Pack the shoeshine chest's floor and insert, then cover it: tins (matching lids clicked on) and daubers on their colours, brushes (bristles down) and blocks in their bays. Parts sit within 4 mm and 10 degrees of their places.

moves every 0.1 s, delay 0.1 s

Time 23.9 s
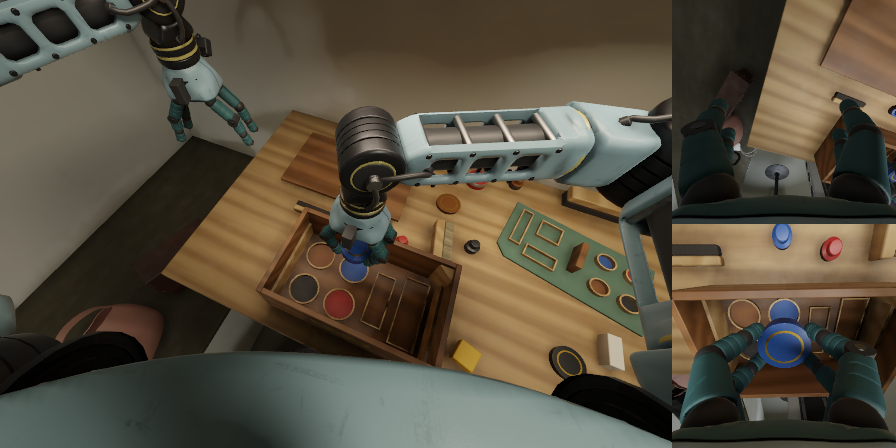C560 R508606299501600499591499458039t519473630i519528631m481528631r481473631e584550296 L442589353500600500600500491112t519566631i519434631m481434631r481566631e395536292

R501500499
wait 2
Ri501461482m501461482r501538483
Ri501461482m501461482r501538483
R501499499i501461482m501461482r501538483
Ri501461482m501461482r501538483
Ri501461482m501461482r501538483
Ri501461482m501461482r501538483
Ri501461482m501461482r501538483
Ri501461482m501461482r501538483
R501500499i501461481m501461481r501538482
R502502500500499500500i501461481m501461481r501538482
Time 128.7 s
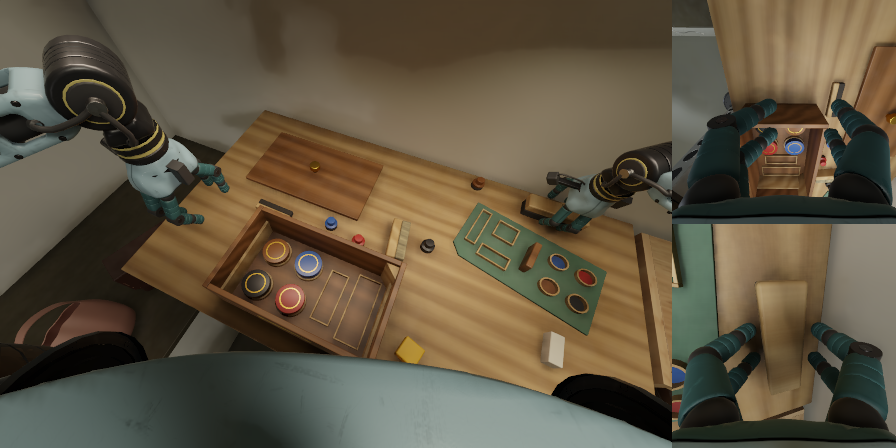C560 R630631333513596525544472585057t519463631i519536631m481536631r481464631e625558245 L438595314500600500542500591057t519557631i519485631m481485631r481556631e377548269

R500499499
hold
hold
Rt500512500i500488500m500488501r500512501
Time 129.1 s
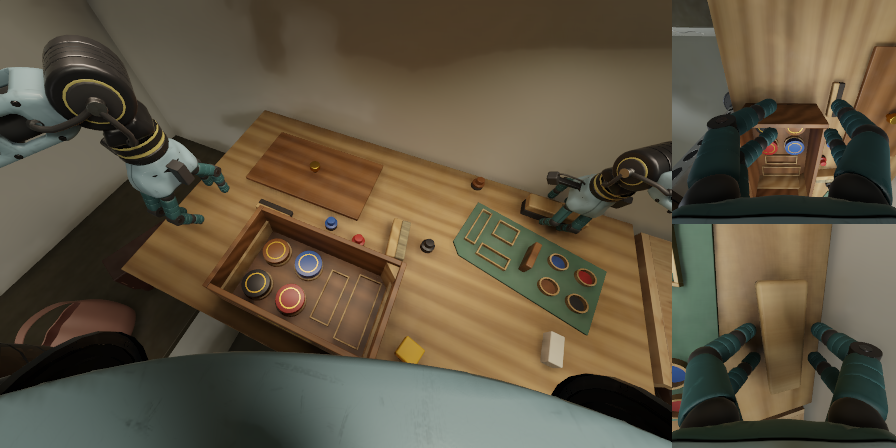C560 R630631333513596525544472585057t519463631i519536631m481536631r481464631e625558246 L438595314500600500542500591057t519557631i519485631m481485631r481556631e377548269

R499500499
Rt500512500i500488500m500488500r500512500
Rt500502499i500496499m500496499r500504499
Rt500505498i500490497m500491497r500508497
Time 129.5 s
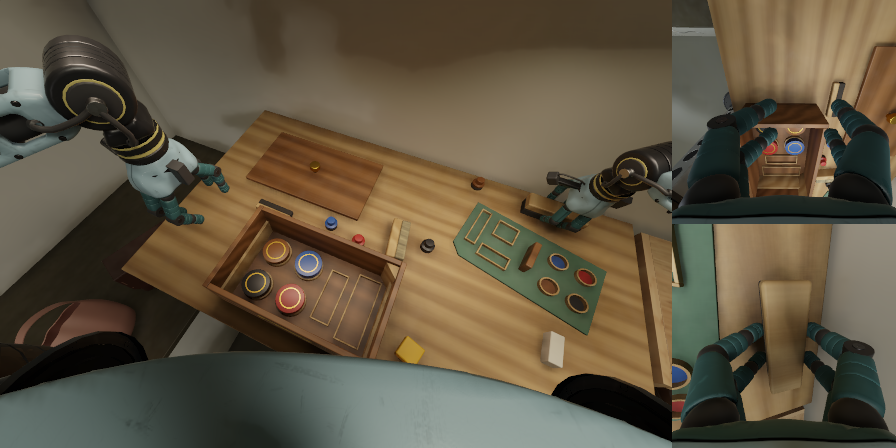C560 R630631333513596525544472585041t519472632i519529632m481529632r481472632e625558246 L438595314500600500542500591057t519557631i519485631m481485631r481556631e377548269

Ri500489497m500489497r500509497
Rm500490497
Ri500491498m500491498
R500495499
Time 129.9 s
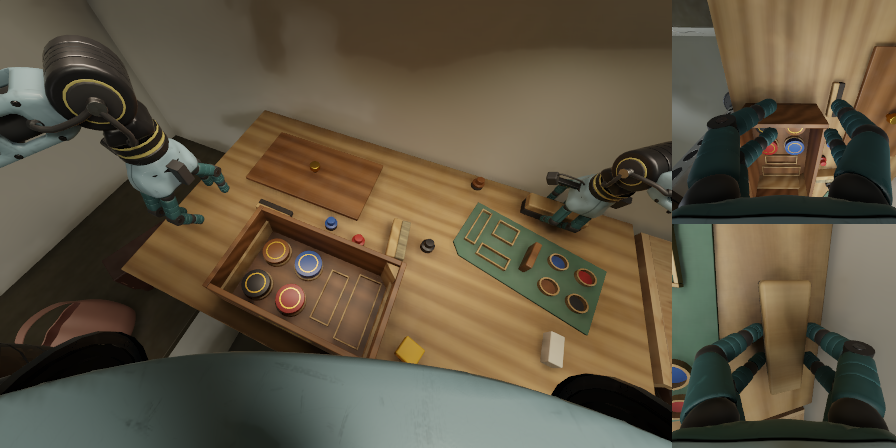C560 R630631333513596525544472585040t519472631i519528631m481528631r481472631e625558246 L438595314500600500542500591057t519557631i519485631m481485631r481556631e377548269

R499489499
R496480498500502500500
R491473495499504500500
R481470490499506500500
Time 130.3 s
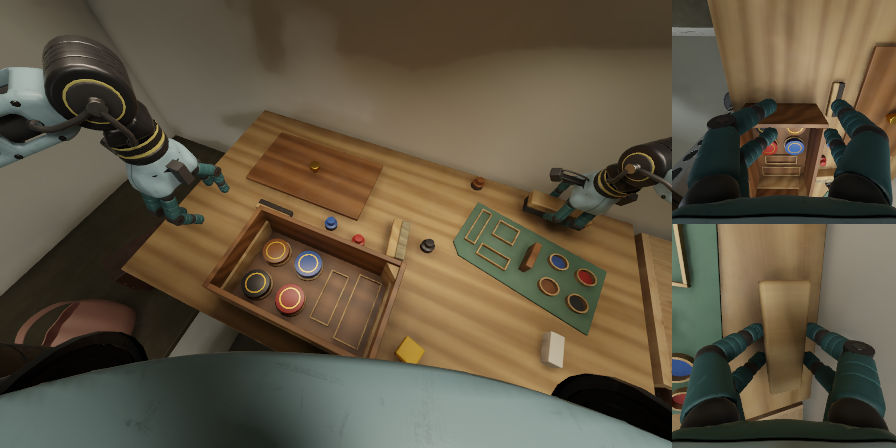C560 R629626333513596525546472584040t519472631i519528631m481528631r481472631e625556244 L438595314500600500542500591057t519557631i519485631m481485631r481556631e376548269

R470471485499509501500
R459475481499512501500
R450478477498515502500
R445482474498518502500
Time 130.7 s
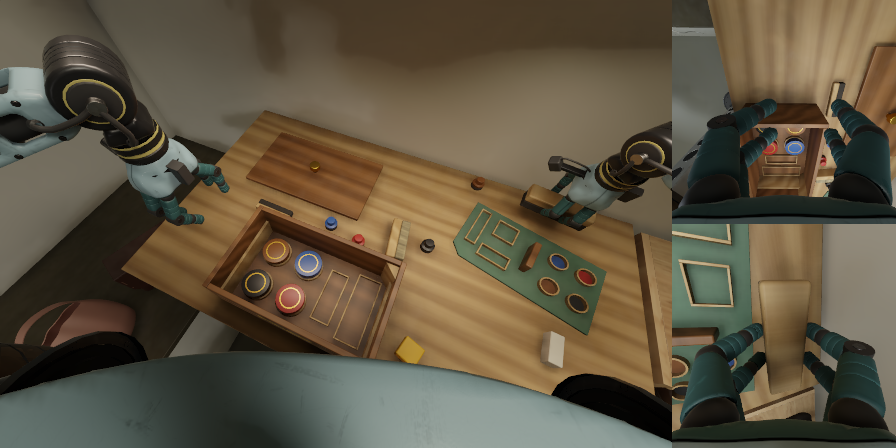C560 R617617327515596522556473578040t519472631i519528631m481528631r481472631e626554241 L438595314500600500542500591057t519557631i519485631m481485631r481556631e377548269

R441485473498520502500
R440488472498522501500e498500514
R439489472497523501500e497500520
R440489472497524500500e495503526
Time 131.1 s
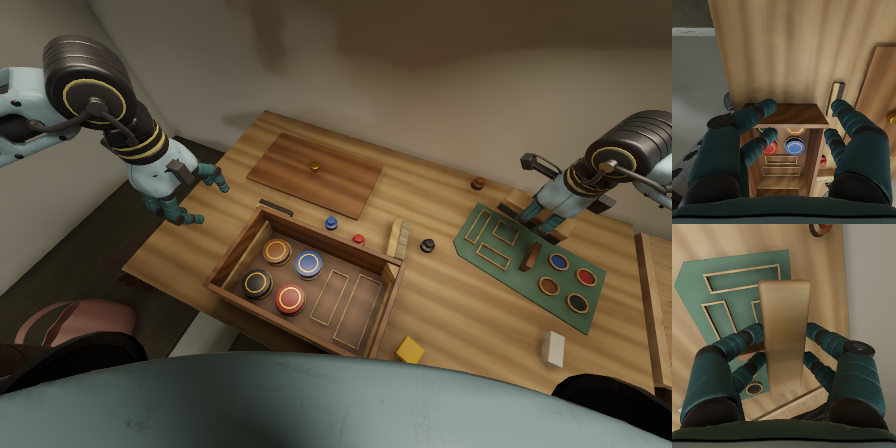C560 R596612318519597515575476562040t519472631i519528631m481528631r481472631e626554244 L438595314500600500542500591057t519557631i519485631m481485631r481556631e377548269

R440489472498525500500
R440489472498525500500
R439489472499526499500
R439489472499526499500
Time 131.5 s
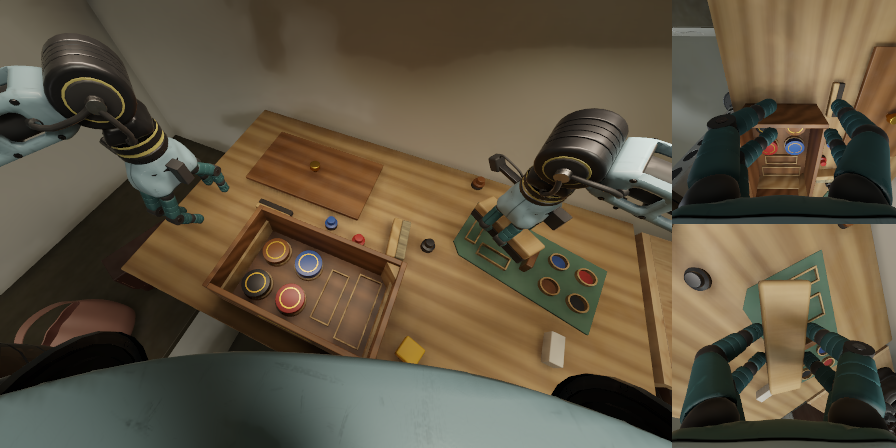C560 R578609310522597508588476541040t519472631i519528631m481528631r481472631e624555252 L438595314500600500542500591057t519557631i519485631m481485631r481556631e377548269

R439489472499526498500e474506552
R439489472499526498500e467496555
R439489472499525497500e463483556
R440489471499525496500e456474555
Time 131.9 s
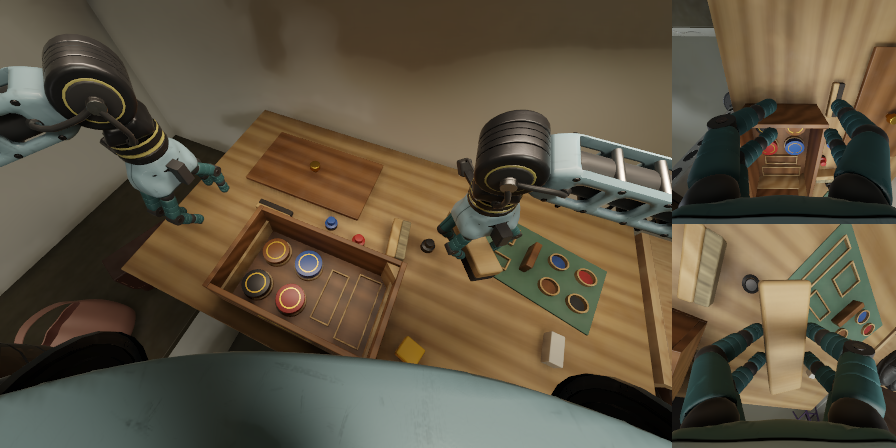C560 R558605300526597500596474512040t519472631i519528631m481528631r481472631e616557269 L438595314500600500542500591057t519557631i519485631m481485631r481556631e377548269

R440489471500524496500e449466551 Le501499500
R440489471500523496500e444460545
R440489471500521496500e438456538
R441490471500520496500e435460530
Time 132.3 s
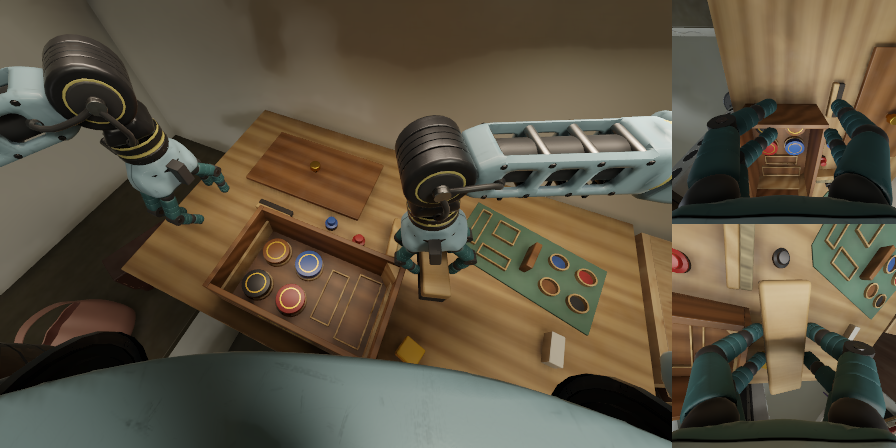C560 R534601290531595492593468483040t519472631i519528631m481528631r481472631e594542291 L438595314500600500542500591057t519557631i519485631m481485631r481556631e377548269

R443492472500518497500 L501499499
R448497474501515497500
R455501478501512498500
R466508483500508499500
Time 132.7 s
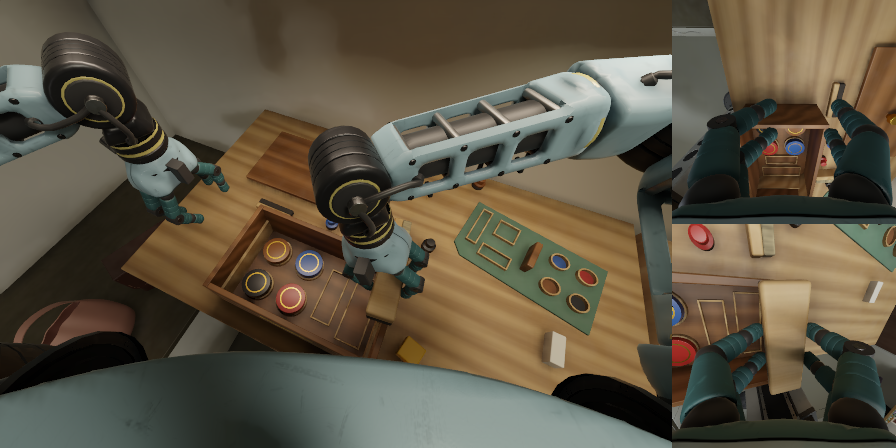C560 R518599282533594488587465467040t519472631i519528631m481528631r481472631e577536297 L439595314500600500542500591057t519557631i519485631m481485631r481556631e377548269

R478513488500506500500
R489515493
R496513497
R499508498
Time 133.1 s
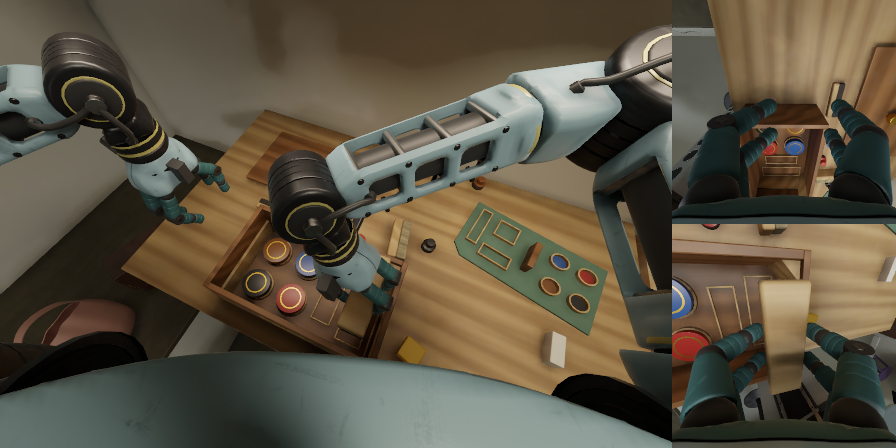C560 R510604278533593486585464461040t519472631i519528631m481528631r481472631e566538300 L439595314500600500542500591057t519557631i519485631m481485631r481556631e377548269

hold
hold
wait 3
R501500499
R502500499
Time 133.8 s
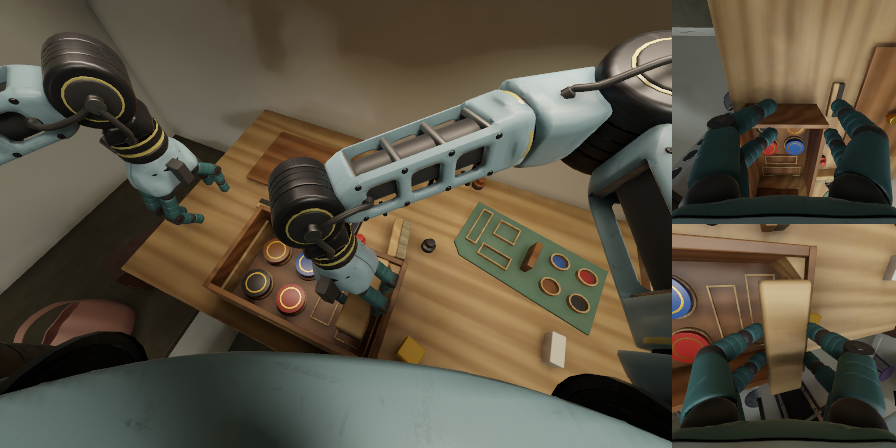C560 R510605278533593486585464461040t519472631i519528631m481528631r481472631e566539300 L439595314500600500542500591057t519557631i519485631m481485631r481556631e377548269

hold
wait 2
R502501500500500501500
R502504501500500502500
R502512500
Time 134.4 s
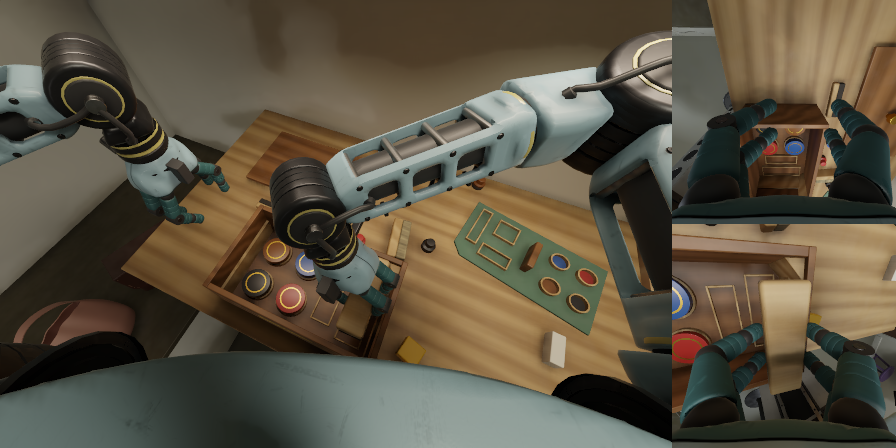C560 R510605278533593486585464461040t519472631i519528631m481528631r481472631e566539300 L439595314500600500542500591057t519557631i519485631m481485631r481556631e377548269

R502521500
R501530499
R501534499
R501535499
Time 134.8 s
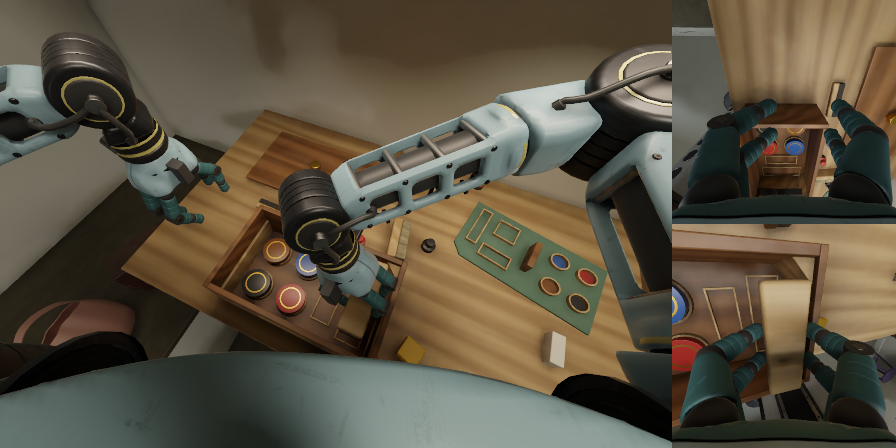C560 R511611279531594485585465461040t519472631i519528631m481528631r481472631e566542300 L439595314500600500542500591057t519557631i519485631m481485631r481556631e377548269

R501533499
R501526498500500501500
R501517499
R501509499
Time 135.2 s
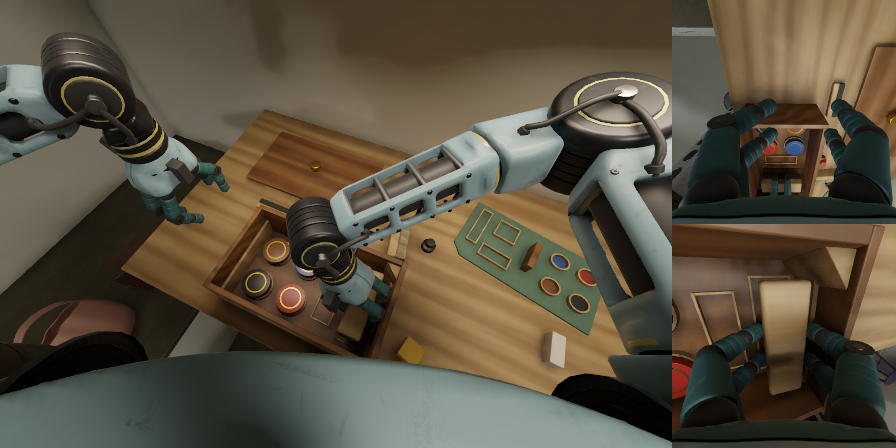C560 R511624279531594485585465461040t519472631i519528631m481528631r481472631e565548301 L439595314500600500542500591057t519557631i519485631m481485631r481556631e377548269

hold
hold
hold
hold
R500501499
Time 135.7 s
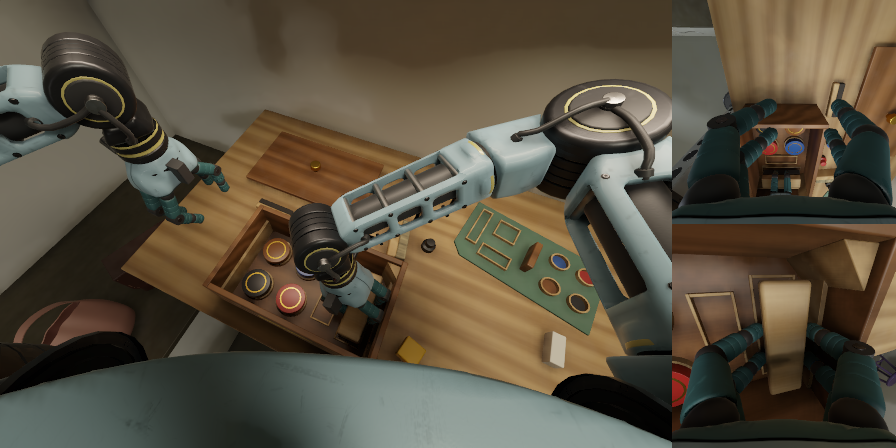C560 R511625279531594485585466461040t519472631i519528631m481528631r481472631e565549301 L439595314500600500542500591057t519557631i519485631m481485631r481556631e377548269

R500504500
R500506500
R500507499
R501507499
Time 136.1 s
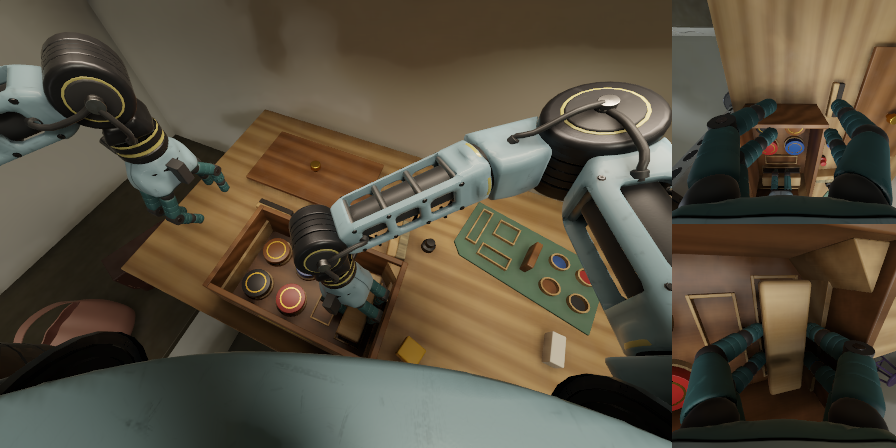C560 R510627279531594485586466461040t519472631i519528631m481528631r481472631e564550301 L439595314500600500542500591057t519557631i519485631m481485631r481556631e377548269

R501506499
hold
hold
hold
R501501499
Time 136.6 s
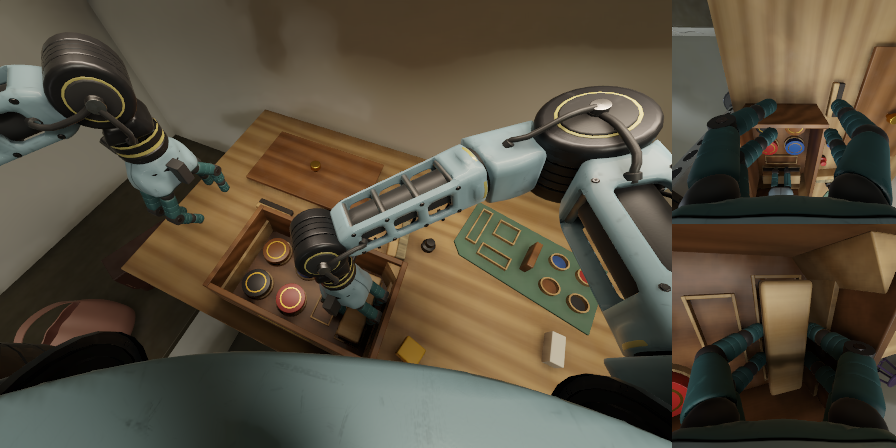C560 R510629279531594485586466461039t519473631i519528631m481528631r481472631e564551301 L439595314500600500542500591057t519557631i519485631m481485631r481556631e377548269

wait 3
Rt500502500i500495499m500495499r500504499
Rt500501500i500501500m500501500r500501500
Rt500498500i500502500m500502500r500498500
R500498499t500497500i500503500m500503500r500497500
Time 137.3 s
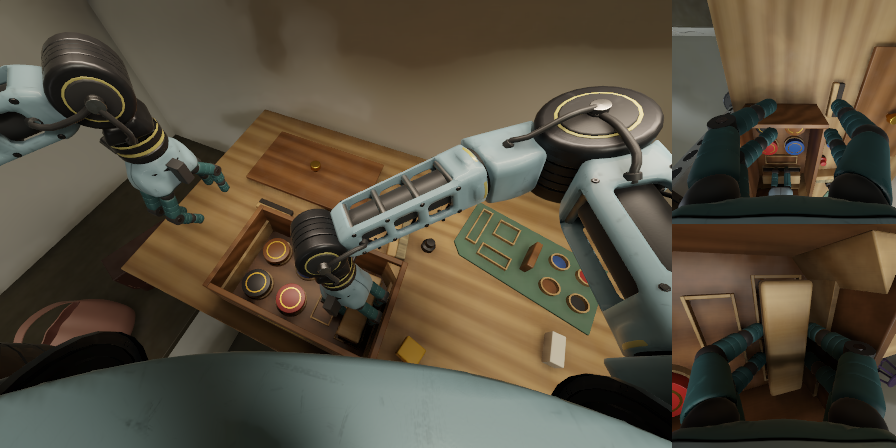C560 R510629279531594485586466461041t519472631i519529631m481529631r481472631e564551301 L439595314500600500542500591057t519557631i519485631m481485631r481556631e377548269

R500493499t500497500r500497500
R501487499
R501475499
R501465499
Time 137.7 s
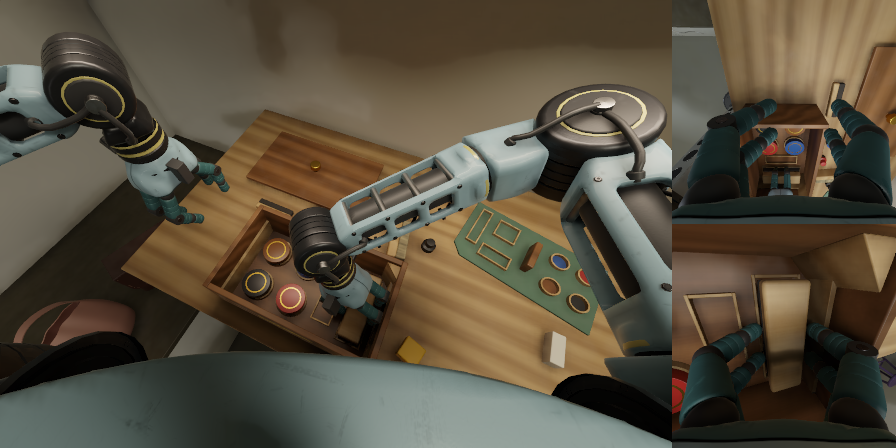C560 R510626279531594485586466461046t519469631i519532631m481531631r481469631e565549301 L439595314500600500542500591057t519557631i519485631m481485631r481556631e377548269

R501454499t500499500
R501450500r500499500
R502454500499498500500
R503462502498495501500
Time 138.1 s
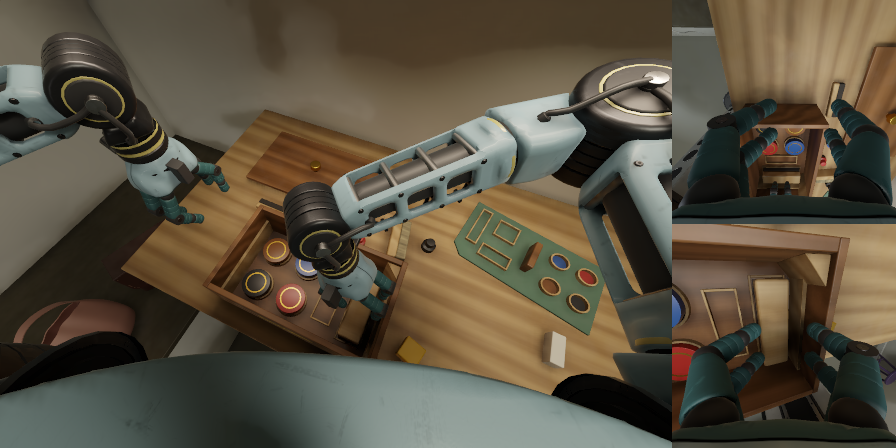C560 R510611279530594486586466461047t519468631i519532631m481532631r481469631e567541300 L439595314500600500542500591057t519557631i519485631m481485631r481556631e377548269

R507472506497491503500
R511480511497487504500
R517488519496481506500
R522494527495474508500
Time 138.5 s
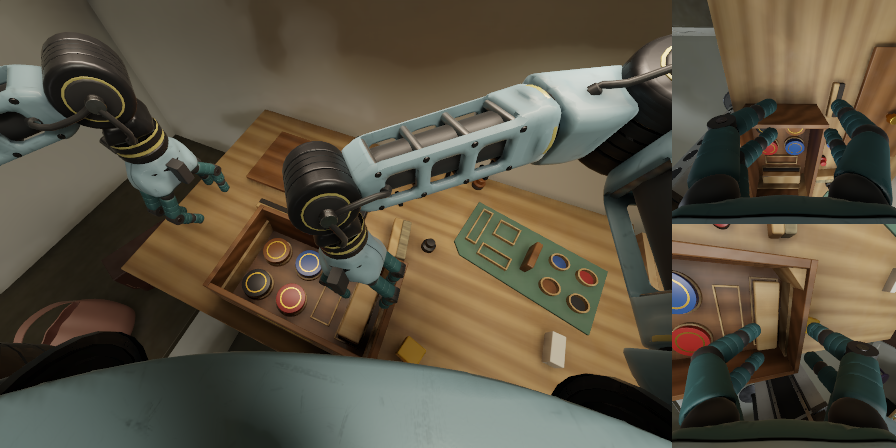C560 R512602281529595486590468470047t519468631i519532631m481532631r481468631e571538299 L439595314500600500542500591057t519557631i519485631m481485631r481556631e377548269

R528501534494464511500
R532506539494455513500e545511485
R534511540494450514500e548511481
R533513539496448514500
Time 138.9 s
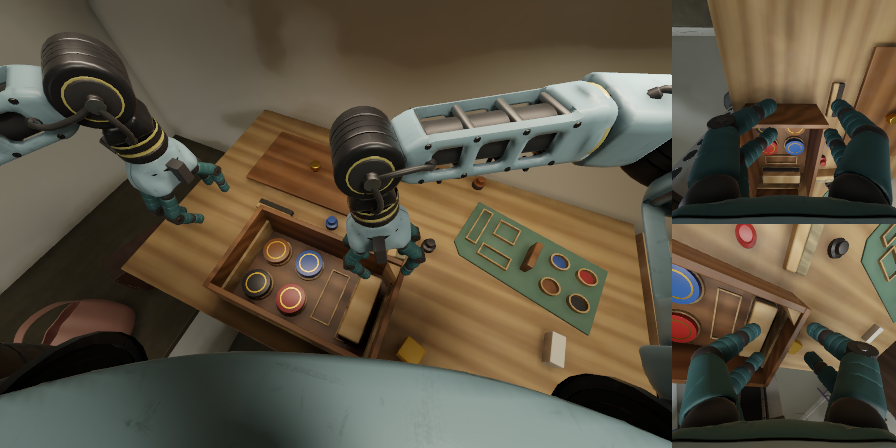C560 R520601292522597489597479509047t519468631i519532631m481532631r481468631e585541295 L439595314500600500542500591057t519557631i519485631m481485631r481556631e377548269

R531516535497450513500
R527518532499454511500
R524521528500459509500
R521523524501463508500
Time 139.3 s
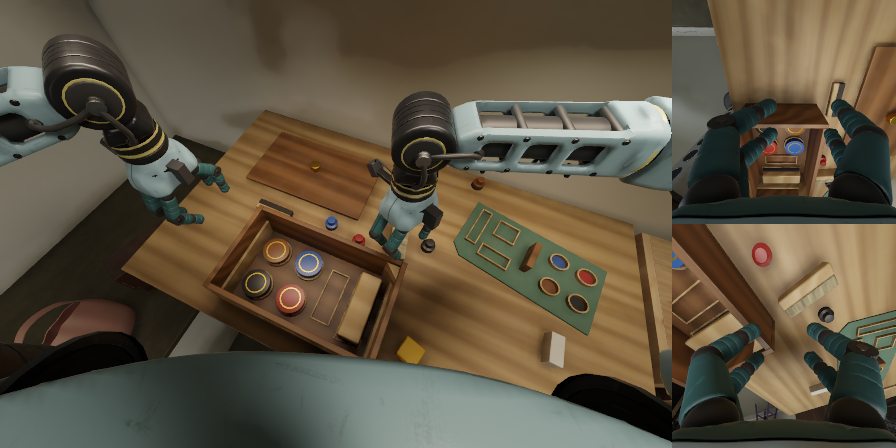C560 R532608307509599494573497568047t519468631i519532631m481532631r481468631e600547287 L438595314500600500542500591057t519557631i519485631m481485631r481556631e377548269

R518527520502467507500
R514530515502471506500
R510531510502477505500
R506530505502482504500
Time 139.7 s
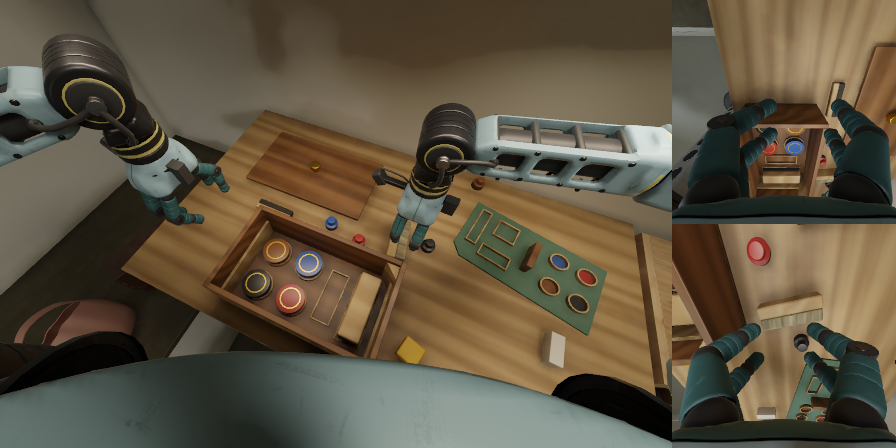C560 R537618314502600498542501591047t519468631i519532631m481532631r481468631e605552283 L438595314500600500542500591057t519557631i519485631m481485631r481556631e377548269

R503524502
R501517500501495501500
R500509499
hold
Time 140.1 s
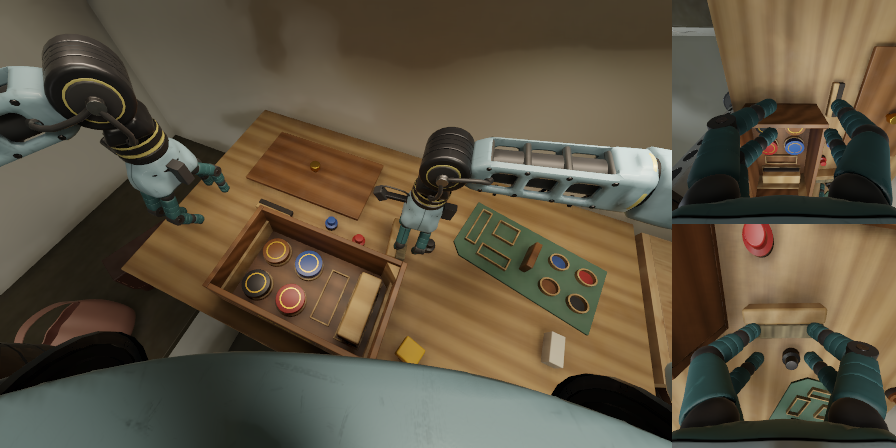C560 R538626315500600499530501595047t519468631i519532631m481532631r481468631e605555282 L438595314500600500542500591057t519557631i519485631m481485631r481556631e377548269

hold
hold
hold
Rt500488500i500512500m500512500r500488500
Rt500476500i500524500m500524500r500476500
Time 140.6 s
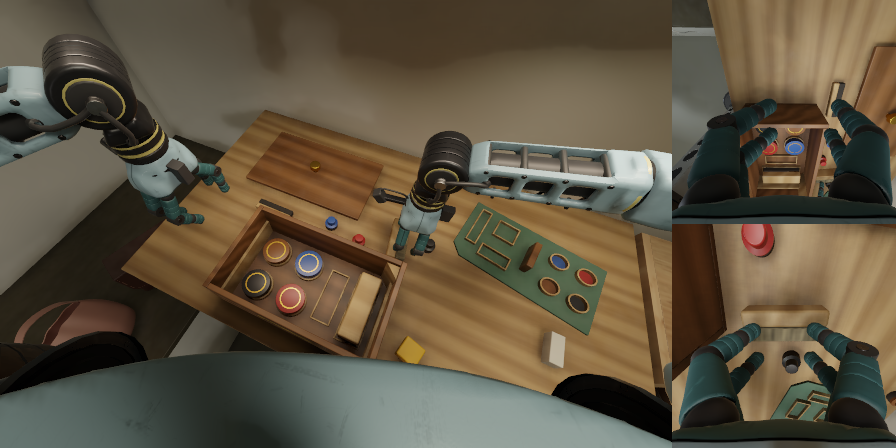C560 R538626315500600499530501595048t519468631i519532631m481532631r481468631e605555282 L438595314500600500542500591057t519557631i519485631m481485631r481556631e377548269

Rt500473501i500531500m500531500r500469501
Rr500476500
Rt500488499
Rr500495499
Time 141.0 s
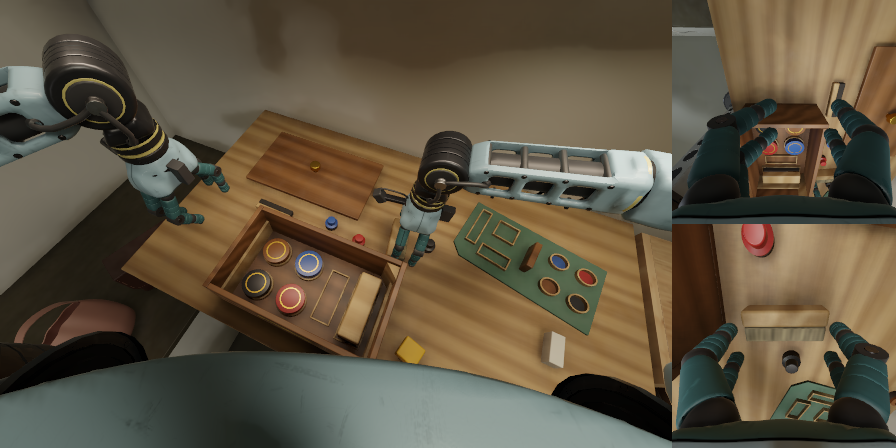C560 R538626315500600499530501595102t519441632i519560632m481559632r481440632e605555282 L438595314500600500542500591057t519557631i519485631m481485631r481556631e377548269

hold
Rt500499500
R500501500
R500503500501501500500
R500507501
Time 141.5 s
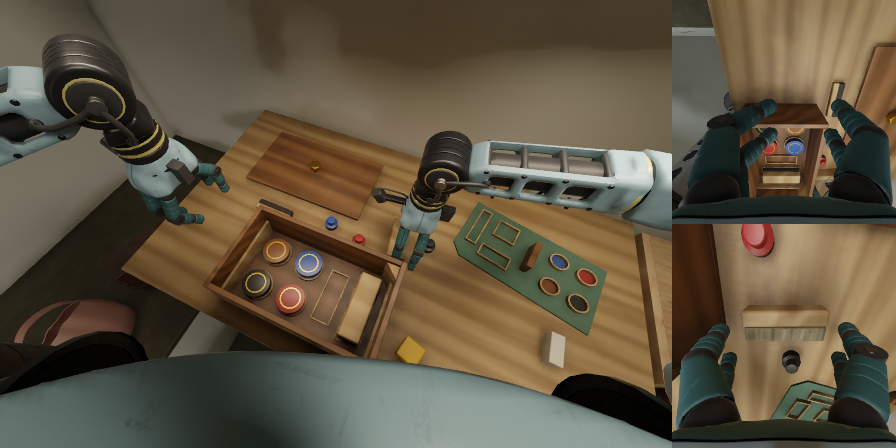C560 R538626315500600499530501595112t519435631i519565631m481565631r481435631e605555282 L438595314500600500542500591057t519557631i519485631m481485631r481556631e377548269

R500512500
R500515500
R500515499
R500510499
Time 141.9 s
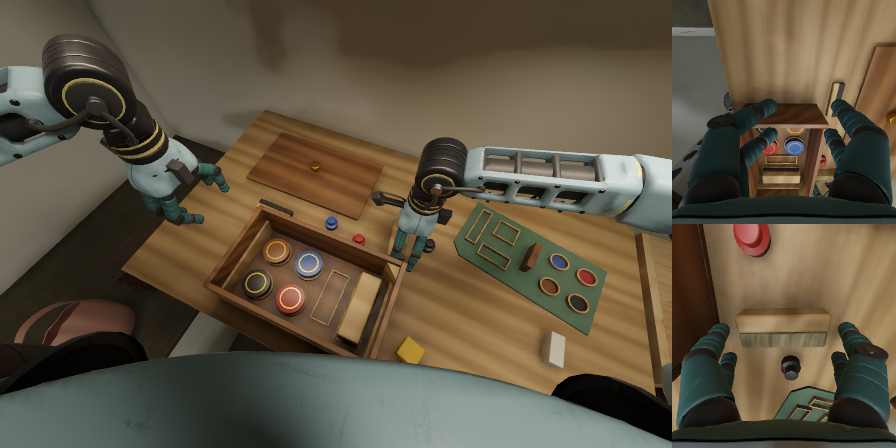C560 R538631315500600500531500595112t518435631i519565631m481565631r481435631e605557282 L438595314500600500542500591057t519557631i519485631m481485631r481556631e377548269

hold
hold
R500500499
hold
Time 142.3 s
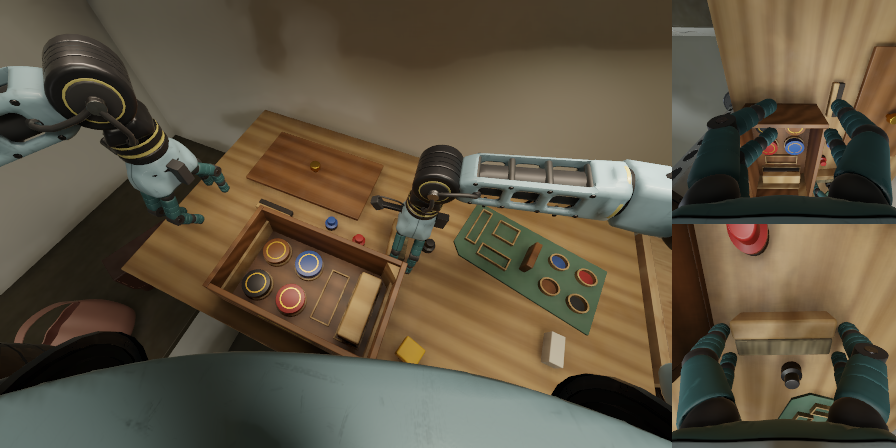C560 R538633315500600500531500595112t519435631i519565631m481565631r481435631e604558282 L438595314500600500542500591057t519557631i519485631m481485631r481556631e377548269

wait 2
R501500499t500506500i500494500m500494500r500506500 L504498500500503498500t500495500i500484500m500484500r500493500
R501501499t500505501i500497501m500497501r500503501 L509495500499506496500t500489500r500487500
Rt500505501i500492502m500492502r500508502 L518491502500513492500t500489500r500487500
Rt500504500i500496500m500496500r500504500 L527487504501519488500t500489500r500487500
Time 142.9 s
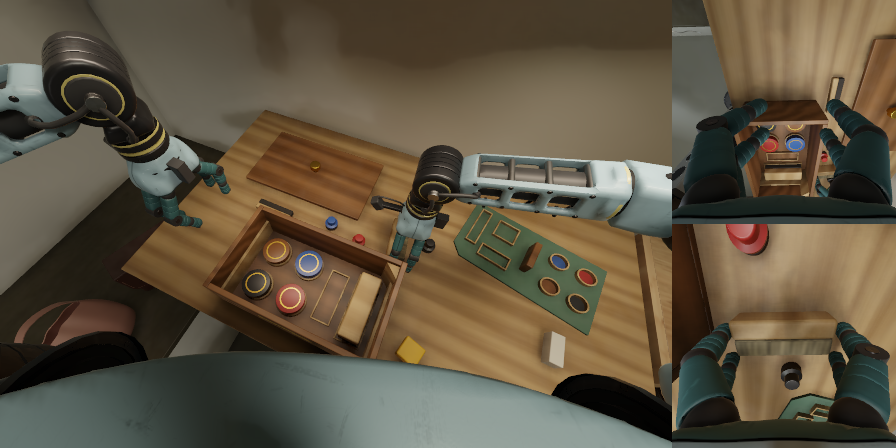C560 R538633315500600500531500595105t519440632i519561632m481561632r481439632e605558282 L440594314503600499546499589061t519550631i519473631m481473631r481548631e377548269

Ri500498499m500497499r500503499 L538482506502527482500t500489500r500488500
Rt500497500i500504499m500499499r500501499 L547478507504533478500t500489500r500488500
Rm500497499r500502499 L552475509507537475500t500489500r500495500e508496516
R500499499t500502500i500497500m500499500r500501500 L555474509511538473500t500495500r500495500
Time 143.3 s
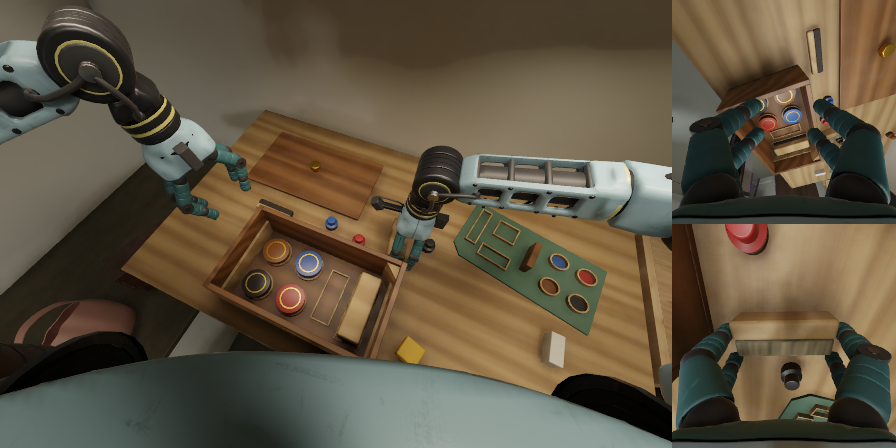C560 R538633315500600500531500595106t519439632i519561631m481556631r481443631e604558282 L456587317527596497574481565050t519535631i519469631m481469631r481534631e380547275

R500495499t500508501i500490502m500494502r500507502 L556474509514537472500t500499500i500501500m500501500r500499500
R500488499t500502499i500496500m500499500r500502500 L555475508516535473500t500497499i500507499m500506499r500492499
R500477499500500502500i500501500r500500499e504488498 L550477508516531475500t500499500i500501500m500501500r500499500
R500466499501499505500t500502500i500495501m500495500r500504500 L544480507516526477500t500498500i500499500m500499500r500499500
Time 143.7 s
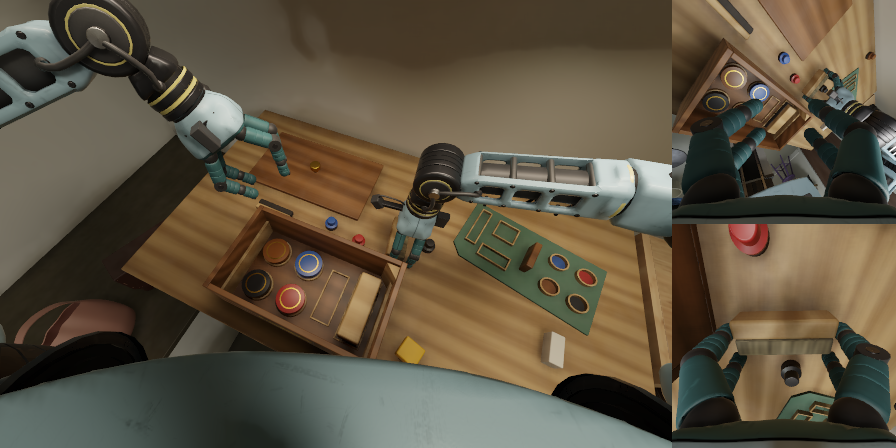C560 R538630315500600500531500595100t519442631i519558632m481553632r481447632e605557282 L476578320554584495583449524043t519532631i519472631m481472631r481530631e384547281

R500453499501497510500t500507502i500489502m500489501r500510501 L536484505514520481500
R500444499502496514500t500510502i500484502m500485501r500515501 L529487504512515484500
R499439499502495518500t500501499i500500499m500505499r500496499 L520490502509511489500
R497439500502494520500t500499499i500502499m500504499r500497499 L513493501506507492500m500499500
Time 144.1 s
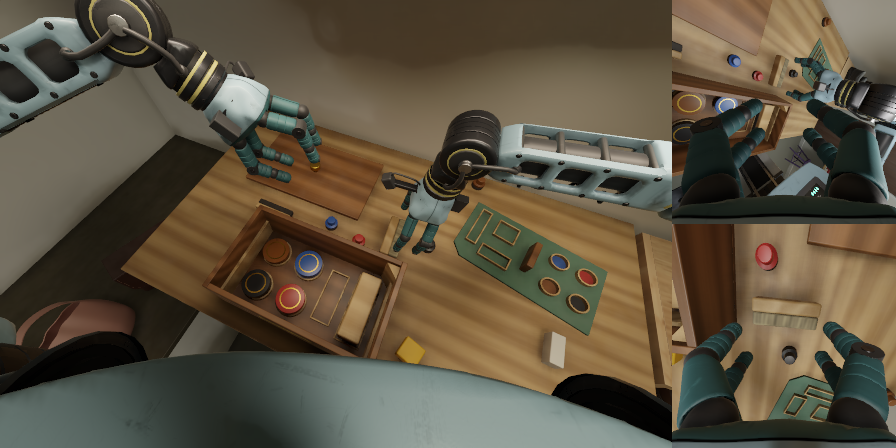C560 R538614315488599502528502596082t519450633i519547633m481543633r481456633e610552278 L486573322567574493574433500045t519531631i519470631m481470631r481531631e386549284

R495444500503494520500t500496499i500507498m500510499r500490499 L507496500504503496500
R495460500502495515500m500506499r500494499 L503499500502501498500
hold
hold
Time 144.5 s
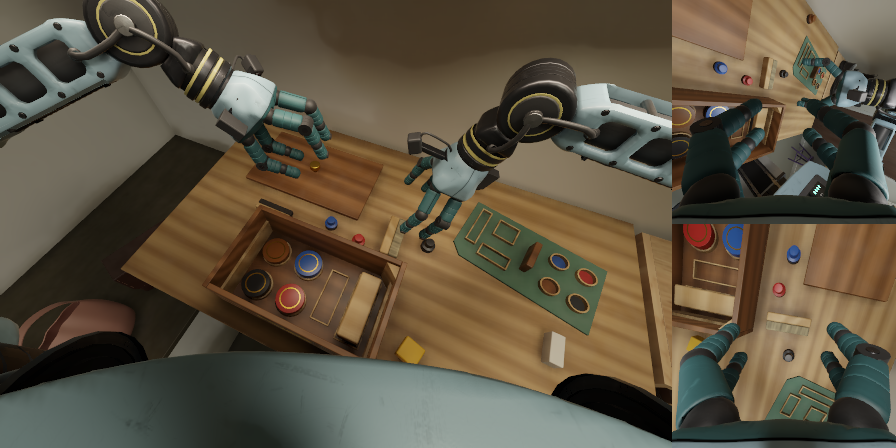C560 R535596316467594504521504598092t519446632i519554632m481553631r481447631e616548269 L489572322570571493570429494045t519531631i519470631m481469631r481531631e387550286

R499499500
hold
hold
hold
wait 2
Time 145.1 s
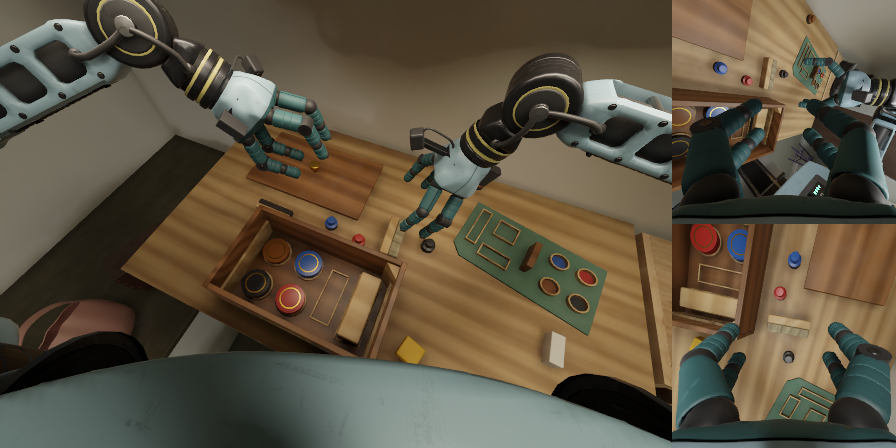C560 R535596316466594503520504598092t519446632i519554631m481554631r481446631e616548269 L489572322570571493570429494045t519531631i519470631m481469631r481531631e387550286

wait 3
R500504499500501498500t500490500i500511500m500511500r500489500 L498502499500500503500
R500509499499503495500 L495504499501500507500
R500518500498506488500 L489509500501500514500
R499525500496509482500r500497500 L483515500502500521500
R498530501496511478500 L477521501503500529500
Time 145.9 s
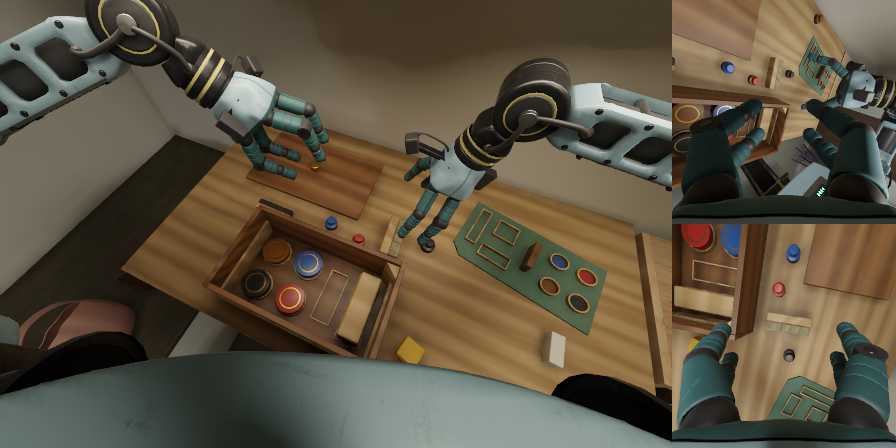C560 R536600316474597503525504597112t518436632i519565631m481564631r481436631e613548274 L486575322563578494577437493045t519531631i519469631m481469631r481531631e388548287

R498532501497512478500 L472525501503500534500
R499534500498509483500 L472525501503500535500
R500535499499505490500 L474523501503500533500
R500535499500502496500 L479520501503500529500
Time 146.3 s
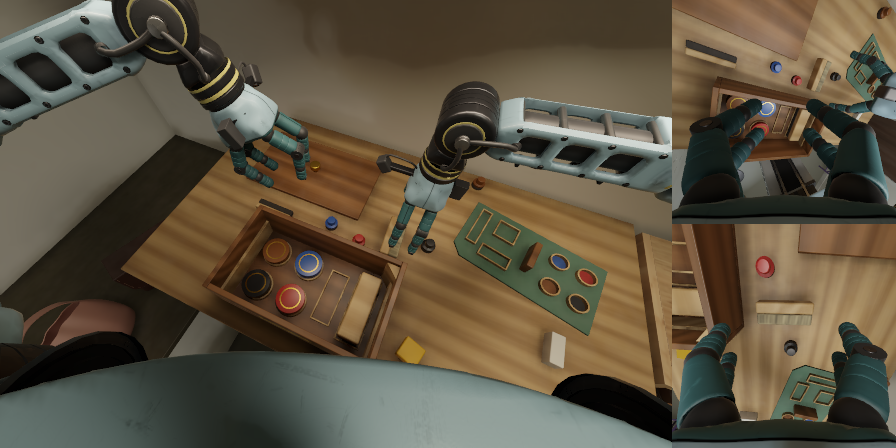C560 R536611316496600500537501593112t519436632i519565631m481565631r481435631e606549282 L478582323534594496594466492045t519531631i519469631m481469631r481531631e392545291

R500533499 L484516500502500523500
R500526499 L489511499502500517500
R500518499 L492507499501500511500
R500509498
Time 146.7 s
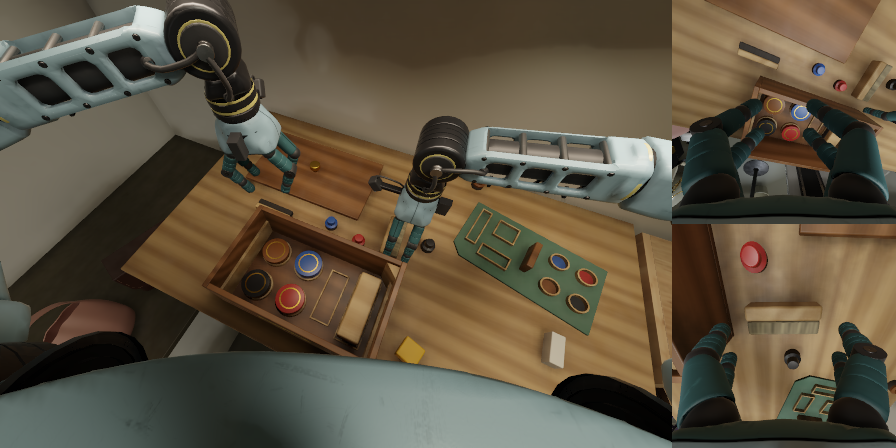C560 R535623316500600500539500592112t518436632i519565631m481565631r481435631e603555284 L470589324503600500600497491045t519531631i519469631m481469631r481531631e398543296

L498501499
R500500499
hold
hold
hold
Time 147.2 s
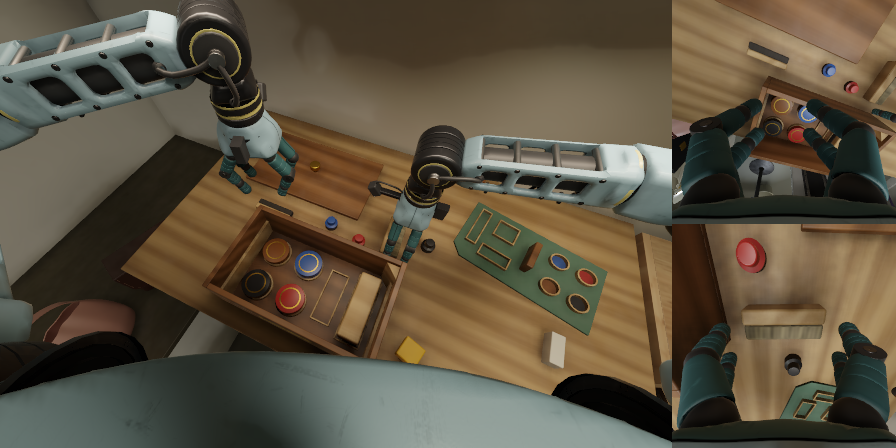C560 R536625316500600500539500592112t519436632i519565631m481565631r481435631e603555284 L469590324500600500600500491045t519531631i519469631m481469631r481531631e398543296

hold
R499499499
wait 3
R500502499
R500505499
R500512499
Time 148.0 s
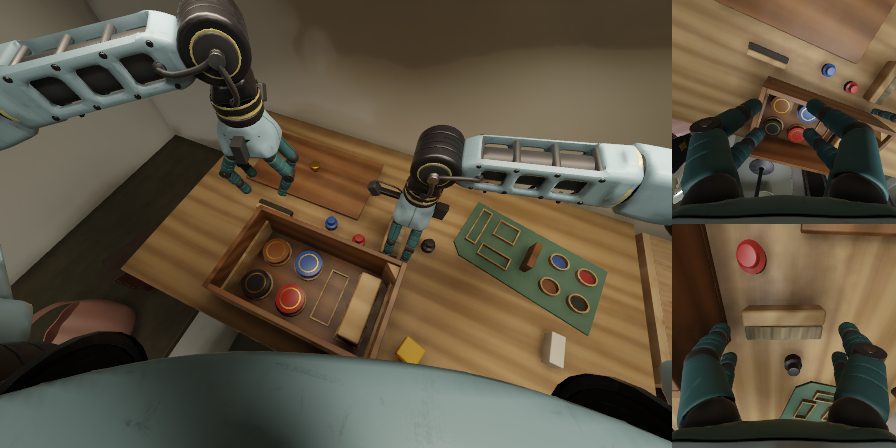C560 R535625316500600500539500592112t519436632i519565631m481565631r481435631e603555284 L469590324500600500600500491045t519531631i519469631m481469631r481531631e398543296

R500517499
R500518499e497505502
R500515499
R500509499
